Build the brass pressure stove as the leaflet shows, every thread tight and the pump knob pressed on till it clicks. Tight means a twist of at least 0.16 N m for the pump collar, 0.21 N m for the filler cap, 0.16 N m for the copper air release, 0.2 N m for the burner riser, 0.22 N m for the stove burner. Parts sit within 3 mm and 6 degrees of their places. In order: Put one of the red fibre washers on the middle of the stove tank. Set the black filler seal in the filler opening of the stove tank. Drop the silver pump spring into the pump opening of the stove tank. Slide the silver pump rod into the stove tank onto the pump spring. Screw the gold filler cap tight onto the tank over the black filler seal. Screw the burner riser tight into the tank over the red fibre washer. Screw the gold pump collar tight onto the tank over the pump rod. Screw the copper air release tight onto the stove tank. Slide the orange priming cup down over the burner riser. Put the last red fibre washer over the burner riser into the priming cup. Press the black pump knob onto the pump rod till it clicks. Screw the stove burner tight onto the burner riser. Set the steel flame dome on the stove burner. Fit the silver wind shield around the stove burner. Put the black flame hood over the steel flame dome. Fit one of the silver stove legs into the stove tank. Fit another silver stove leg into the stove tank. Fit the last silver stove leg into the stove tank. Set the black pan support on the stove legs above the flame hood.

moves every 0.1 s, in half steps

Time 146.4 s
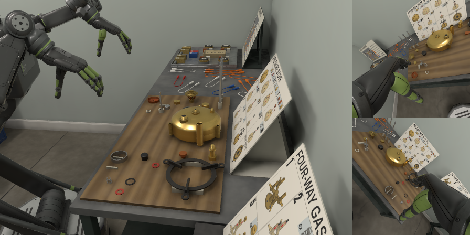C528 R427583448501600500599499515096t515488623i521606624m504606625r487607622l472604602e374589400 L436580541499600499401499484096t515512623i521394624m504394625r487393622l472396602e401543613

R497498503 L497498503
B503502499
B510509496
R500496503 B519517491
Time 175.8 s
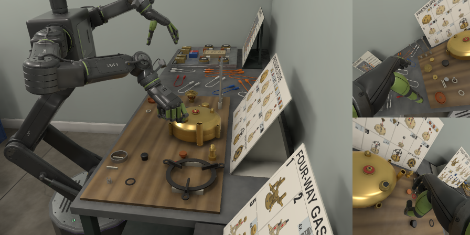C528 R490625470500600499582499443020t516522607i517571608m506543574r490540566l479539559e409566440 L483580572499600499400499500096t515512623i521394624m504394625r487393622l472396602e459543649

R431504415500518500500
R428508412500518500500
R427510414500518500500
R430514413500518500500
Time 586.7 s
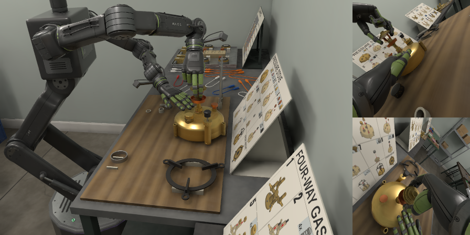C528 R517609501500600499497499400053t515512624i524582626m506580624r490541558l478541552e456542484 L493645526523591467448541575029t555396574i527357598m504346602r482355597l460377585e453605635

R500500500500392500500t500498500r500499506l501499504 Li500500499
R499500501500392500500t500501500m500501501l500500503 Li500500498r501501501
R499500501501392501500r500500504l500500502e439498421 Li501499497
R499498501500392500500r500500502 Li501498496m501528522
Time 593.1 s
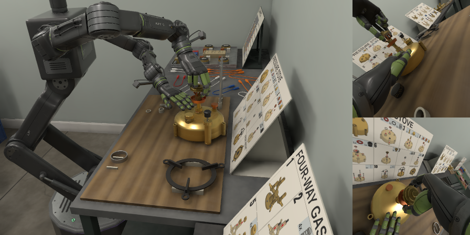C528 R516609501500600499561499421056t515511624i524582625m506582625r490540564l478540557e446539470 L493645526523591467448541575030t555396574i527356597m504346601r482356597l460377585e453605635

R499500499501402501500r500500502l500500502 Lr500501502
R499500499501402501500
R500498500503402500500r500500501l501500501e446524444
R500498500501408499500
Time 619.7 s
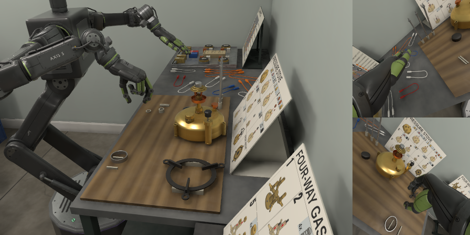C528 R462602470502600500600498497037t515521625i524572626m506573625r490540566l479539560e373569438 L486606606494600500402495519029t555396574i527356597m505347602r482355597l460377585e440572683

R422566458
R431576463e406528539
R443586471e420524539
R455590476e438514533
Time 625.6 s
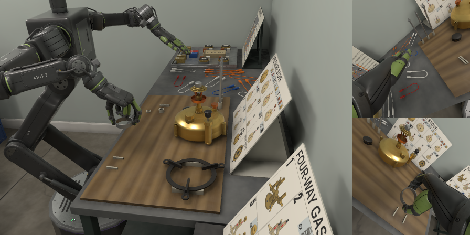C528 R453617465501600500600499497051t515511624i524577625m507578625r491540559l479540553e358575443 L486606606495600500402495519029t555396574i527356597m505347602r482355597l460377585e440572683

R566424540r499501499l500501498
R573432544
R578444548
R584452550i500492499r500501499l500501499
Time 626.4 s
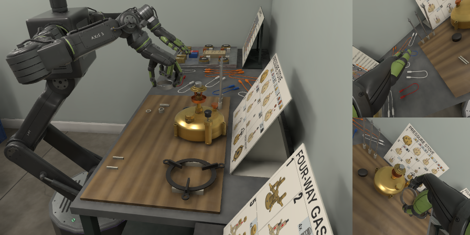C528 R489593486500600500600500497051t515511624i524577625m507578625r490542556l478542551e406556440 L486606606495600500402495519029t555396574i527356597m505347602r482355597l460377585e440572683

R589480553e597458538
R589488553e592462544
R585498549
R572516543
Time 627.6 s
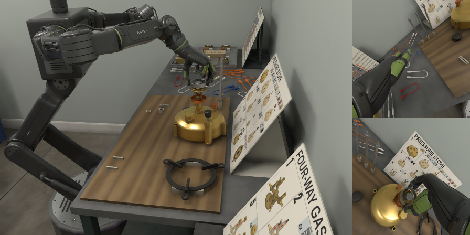C528 R516600501501600500600499497051t515511624i524577625m507578625r490543556l478542550e432552452 L486606606495600500402495519029t555396574i527356597m505347602r482355597l460377585e440572683

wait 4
R497498500
hold
hold
R497496500
R499500499
R499504499
R499506499
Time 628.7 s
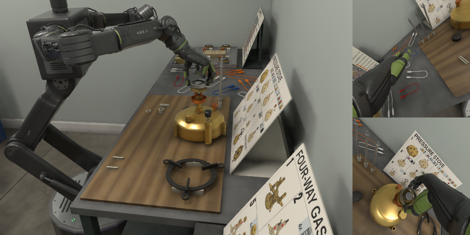C528 R516601501501600500600499497051t515511624i524577625m507578625r490543556l478542550e432552452 L486606606495600500402495519029t555396574i527356597m505347602r482355597l460377585e440572683

R499506501
R499508501
R499508501
R497504500
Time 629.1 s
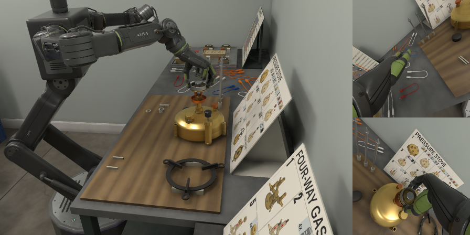C528 R516603501501600500600499497051t515511624i524577625m507578625r490543556l478542550e432553452 L486606606495600500402495519029t555396574i527356597m505347602r482355597l460377585e440572683

R497500500
hold
hold
Rt501510499i499495499m500495499
Rt500502500i500499500m500499500
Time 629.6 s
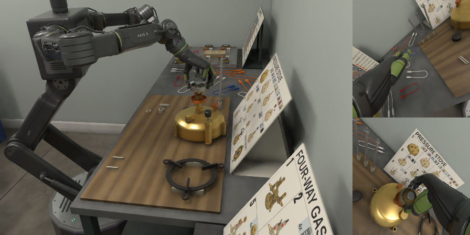C528 R516603501501600500600499497051t516511624i524577625m507578625r490543556l478542550e432553452 L486606606495600500402495519029t555396574i527356597m505347602r482355597l460377585e440572683

Rt500498500i500502500m500502500
Rt500496500i500504500m500504500
Rt500493500i500510500m500509500r500499501l500499501
Rr500499502l501497503
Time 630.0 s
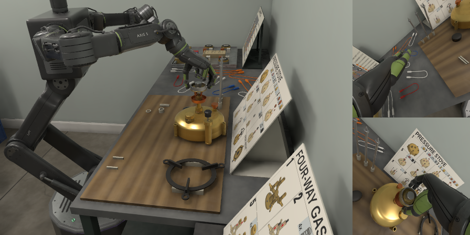C528 R516603500501600500600499497065t516505624i525585626m507585625r490542556l478541551e432553452 L486606606495600500402495519029t555396574i527356597m505347602r482355597l460377585e440572683

Rt499498500i499505500r500498506l500499504
Rt499501500r500499504l500499503
Rl500500505
Rr500498503
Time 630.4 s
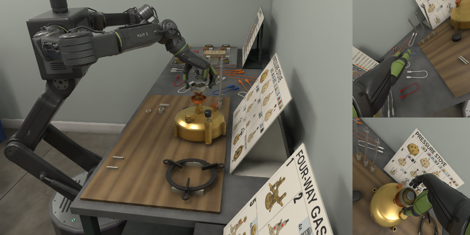C528 R516603500501600500600499497068t515505624i524588625m507588625r490541561l478539555e432553452 L486606606495600500402495519029t555396574i527356597m505347602r482355597l460377585e440572683

R499492501t500501500r500498503l501500504
R499476501r500499503
R496460510
R490448529r500501502
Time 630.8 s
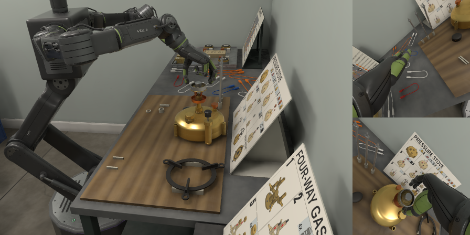C528 R515598502501600500600499497067t515506624i524588625m507588625r490539564l479539559e432551452 L486606606495600500402495519029t555396574i527356597m505347602r482355597l460377585e440572683

R483454555499500501500e520470520
R478476582e532472531
R476506596e540488536
R474532595e543500539
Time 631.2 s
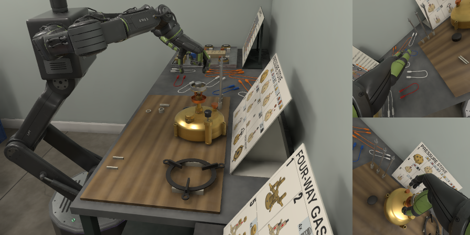C528 R511595519500600499600499497067t515506624i524588625m507588625r490540566l479539559e438547458 L486606607494600500402495519029t555396574i527356597m505347602r482355597l460377585e440572683

R477554586e542508537
R477574574e540520536
R482584559e537528533
R487594545
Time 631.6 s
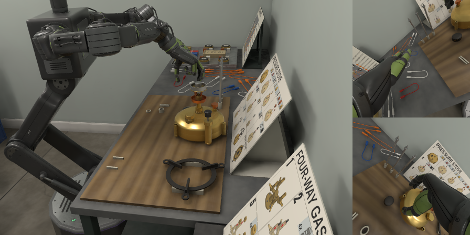C528 R507612534500600499600500497067t515506624i524588625m507588625r490540566l479539559e446550466 L486606607495600500402495519029t555396574i527356597m505347602r482355597l460377585e440572683

R491598532
R491594519
R496578510
R497558503e509528511
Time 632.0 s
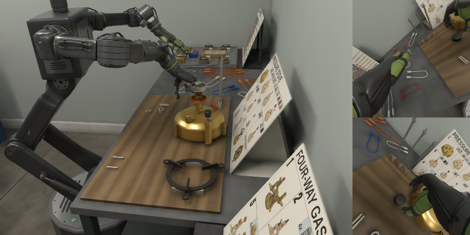C528 R506631538500600499600500497067t515506624i524588625m507588625r490540566l479539559e451561470 L486606607494600500402495519029t555396574i527356597m505347602r482355597l460377585e440572683

R496540502
R497524500
R497516500
hold
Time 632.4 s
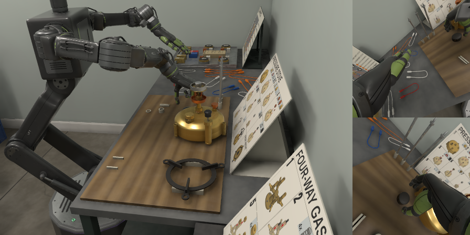C528 R506636538500600499600500497067t515506624i524588625m507588625r490540566l479539559e452564471 L486606607495600500402495519029t555396574i527356597m505347602r482355597l460377585e440572683

R499500499
hold
hold
R499512499t500504500i500497500m500496500
R499524499t500505500i500495500m500495500
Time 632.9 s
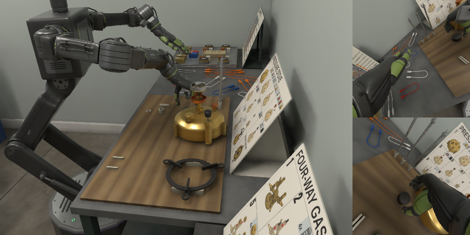C528 R506637538500600499600500497066t515507624i524587625m507587625r490540566l479539559e452564471 L486606607495600500402495519029t555396574i527356597m505347602r482355597l460377585e440572683

R499530499i500499500m500498500
R499526499t501513500i500494500m499495500r500500498l500500498
R499522499t500504500i500498500m500498500r499500500l500499500
R499514499t500498500i500499500m500499500r500500501l500500501
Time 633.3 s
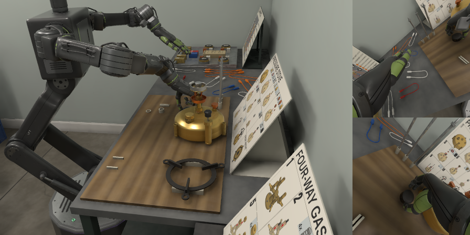C528 R506643538500600499600500497050t516516624i524581625m506581625r490540565l479539559e452568472 L486606607495600500402495519029t555396574i527356597m505347602r482355597l460377585e440572683

R497506500m500502500l500500501
R497502500
hold
hold
Rt500506500i500495500m500495500
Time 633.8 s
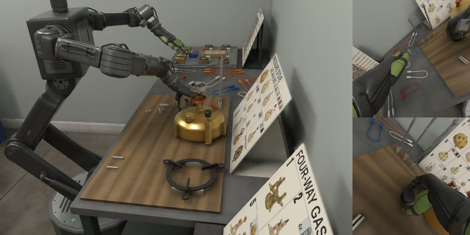C528 R506645538500600499600500497057t515511624i524582625m506583625r490540566l479539560e452569472 L486606607495600500402495519029t555396574i527356597m505347602r482355597l460377585e440572683

hold
Ri500495500m500495500
Rt500504500i500495500m500495500
Rt500504500i500495500m500495500
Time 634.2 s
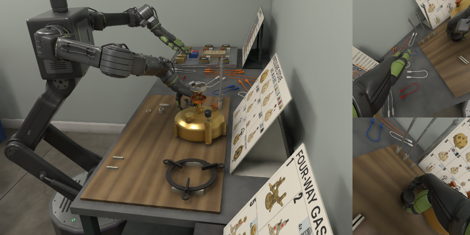C528 R506645538500600499600500497045t515517624i524576626m506577625r490540566l479539560e452569472 L486606607495600500402495519029t555396574i527356597m505347602r482355597l460377585e440572683

Rt500504500i500495500m500495500
Rt500499500i500495500m500495500
Ri500499500m500495500
Rm500495500
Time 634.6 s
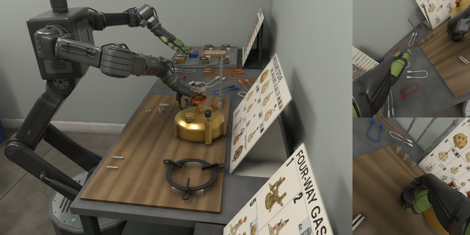C528 R506645538500600499600500497040t515517625i524572626m506571625r490540566l479539560e452569472 L486606607495600500402495519029t555396574i527356597m505347602r482355597l460377585e440572683

Rt500503500i500498500m500500499
Rt500509499i500495499m500499499r500500499l500500499
Rt500511499i500495499m500497499r500500497l501500497
Rt501508499
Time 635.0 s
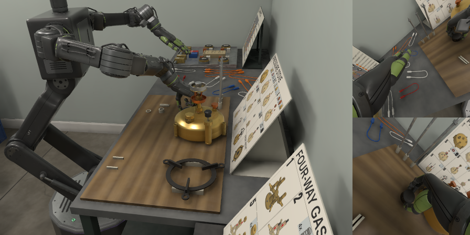C528 R506645538500600499600500497038t515518625i524571626m506570625r490540565l479539558e452569472 L486606607495600500402495519029t555396574i527356597m505347602r482355597l460377585e440572683

Rt501509499i499495499m500496499r500500497l501500497
Rt501510498i499494499m500496499r500500497
R499494501l500500498
R499482501r500500497l500500498e503486503
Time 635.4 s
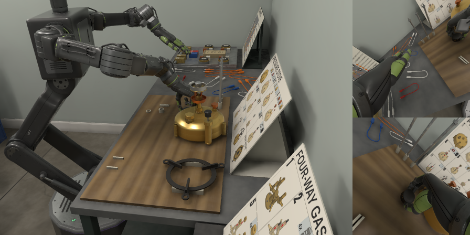C528 R506645538500600499600500497037t515519624i524571626m506570625r491540561l479539555e452569472 L486606607495600500402495519029t555396574i527356597m505347602r482355597l460377585e440572683

R499466499l500501498
R498446496r499500497l500501498
R500428494
R500412492t501512498i499493498m500494498r500501498l500501498e488454484
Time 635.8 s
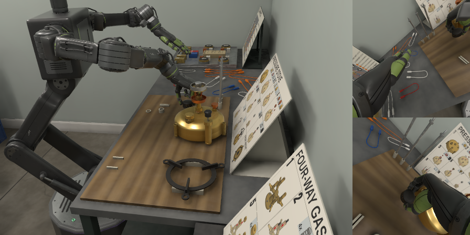C528 R506634537501600499600499497037t515519624i524571626m506570625r490540558l479540553e451563470 L486606607495600500402495519029t555396574i527356597m505347602r482355597l460377585e440572683

R501402487t501514498i499492498e485446484
R503398479e479448479
R506400473r499501499l500501499e476452479
R508402464
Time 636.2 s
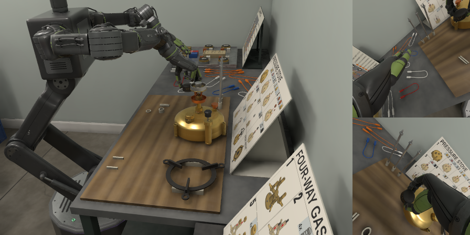C528 R507613533501600499600499497037t515519624i524571625m506570625r490541557l478541551e447552466 L486606607495600500402495519029t555396574i527356597m505347602r482355597l460377585e440572683

R510408455t502514497r500502499
R512414441
R516422431
R517436421
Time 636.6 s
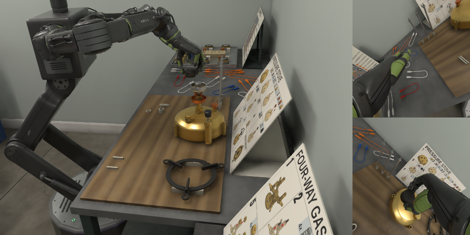C528 R510595521500600500600500497037t516519624i524571625m506570625r490543556l478542551e439546460 L486606607494600500402495519029t555396574i527356597m505347602r482355597l460377585e440572683

R521452414e464494471
R521472417e469500475
R518490428e475504480
R511508451e484510485
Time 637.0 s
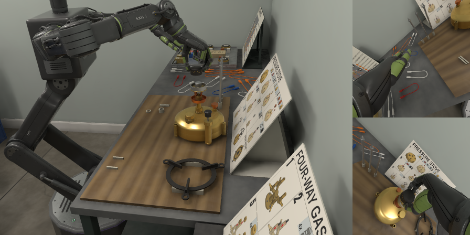C528 R515589503500600500600500497037t516519624i524571625m506570625r490543556l478542551e433546454 L486606606494600500402495519029t555396574i527356597m505347602r482355597l460377585e440572683

R504516474
R500518492
R497516500
R497508503
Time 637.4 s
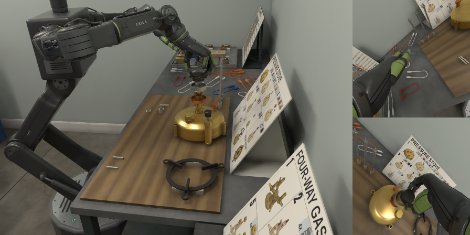C528 R516593500500600500600500497037t516519624i524571625m506570625r490543556l478542551e432548453 L486606606495600500402495519029t555396574i527356597m505347602r482355597l460377585e440572683

hold
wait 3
R499498501
R499504501
R497508500
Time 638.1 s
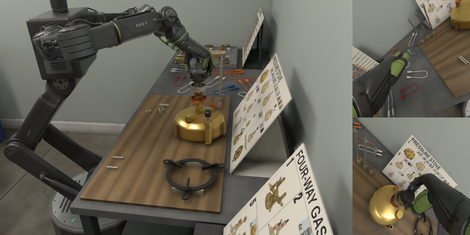C528 R516594500500600499600500497037t516519624i524571625m506570625r490543556l478542551e432549453 L486606606495600500402495519029t555396574i527356597m505347602r482355597l460377585e440572683

R497508500
R497508500
R497508503t500514497m500494498
R497508503
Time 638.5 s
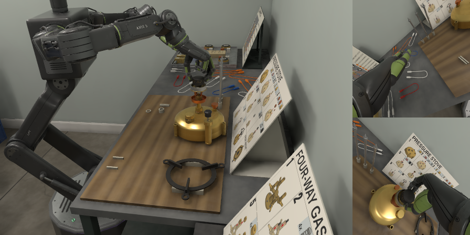C528 R516596500500600499600500497037t515519624i524571625m506570625r490543556l478542551e432550452 L486606606495600500402495519029t555396574i527356597m505347602r482355597l460377585e440572683

R499506501
R497506500
R497506500
R497508500
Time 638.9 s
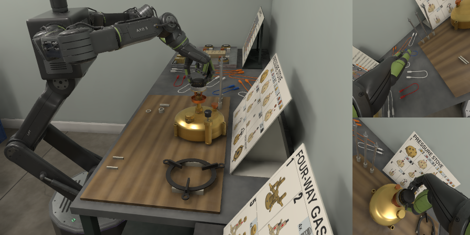C528 R516598500500600499600500497037t515519624i524571625m506570625r490543556l478542551e432551452 L486606606495600500402495519029t555396574i527356597m505347602r482355597l460377585e440572683

R499508501
R497506503
hold
hold
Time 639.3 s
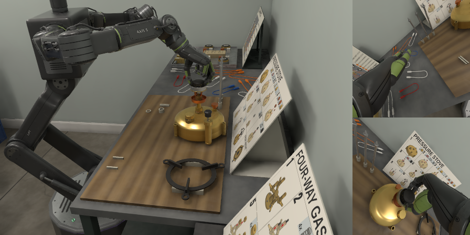C528 R516600500501600500600499497037t515519624i524571625m506570625r490543556l478542551e432551452 L486606606495600500402495519029t555396574i527356597m505347602r482355597l460377585e440572683

hold
Rt501507499i499496499m500497499
Rt500501500i500500501m500499500
Rt500498500i500502500m500502500
Rt500496500i500505500m500505500
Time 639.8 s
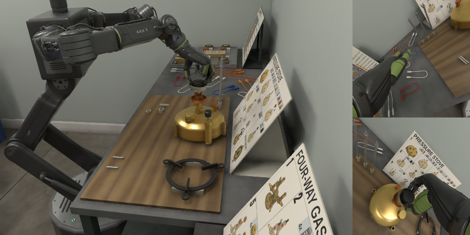C528 R516600500501600500600499497039t515517624i524571625m506570625r490543556l478542551e432551452 L486606606495600500402495519029t555396574i527356597m505347602r482355597l460377585e440572683

Rt500493500i500510500m500511500r500499502l500499501
Rt500495500m500512500r500497503l501497503
Rt500499500m500512501r500498506l500499504
Rm500504500r500499504l500499503
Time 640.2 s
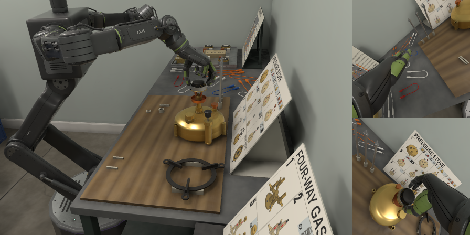C528 R516600500500600499600500497055t515511624i524581625m506583625r491540559l478540553e432551452 L486606606494600500402495519029t555396574i527356597m505347602r482355597l460377585e440572683

Rm500499500l500499505
Rm500497500r500500502
R499488501l501500504
R499472501r500500502
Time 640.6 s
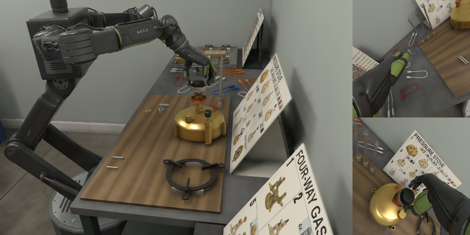C528 R516600500500600499600500497054t515513624i524581625m506582625r491540563l478539558e432551452 L486606606495600500402495519029t555396574i527356597m505347602r482355597l460377585e440572683

R503456508r500500502
R510444525r500500502
R524444548r500500502
R538454574e556464558
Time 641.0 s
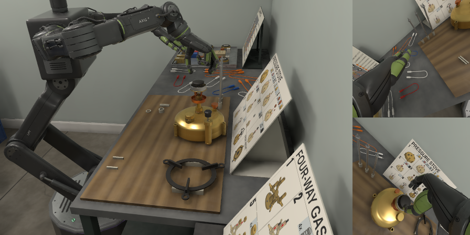C528 R519589505500600500600500497054t515513624i524581625m506581625r491540565l479539560e436547456 L486606606495600500402495519029t555396574i527356597m505347602r482355597l460377585e440572683

R546468592
R551476599
R552486598
R551492596
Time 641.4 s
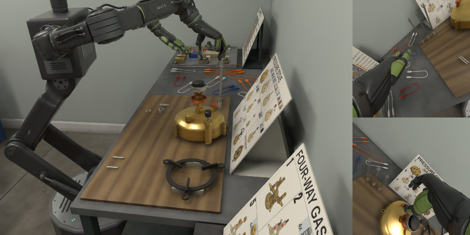C528 R530584526500600499600500497054t515513624i524581625m506581625r491540566l479539560e450542473 L486606607494600500402495519029t555396574i527356597m505347602r482355597l460377585e440572683

R548498591e549494589
R542504583
R531510565
R519518541
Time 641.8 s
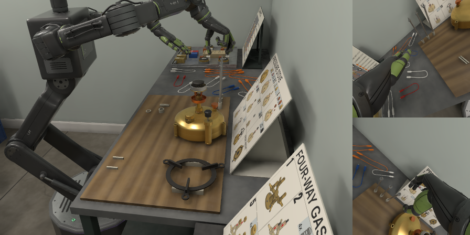C528 R539586543500600499600500497054t515513624i524581625m506581625r491540566l479539560e459542491 L486606607495600500402495519029t555396574i527356597m505347602r482355597l460377585e440572683

R510520519
R502520504
R499512499
R497504497501500499500
